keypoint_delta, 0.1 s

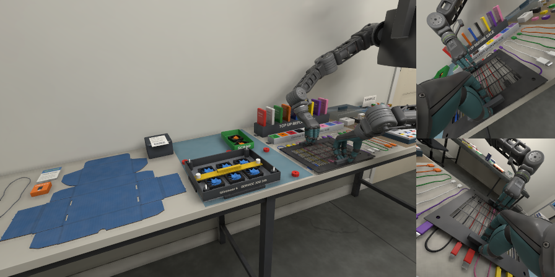R 459 464 1015, 0 100 0, 34 1 -94, 9, tips 15 34 125, 21 58 126, 4 58 126, -12 57 123. L 529 463 826, 0 100 -1, 35 -1 -94, 11, tips 15 -32 125, 21 -57 126, 4 -58 125, -12 -57 122. Base. Camera 1292, -2 38 92, 100 6 0

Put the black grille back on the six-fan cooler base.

R500501501502499491496499508t502516494i500491496m500497497r500496498 L500500500499501503502501495t500501500i500500499m500503500r500500499 B500500500
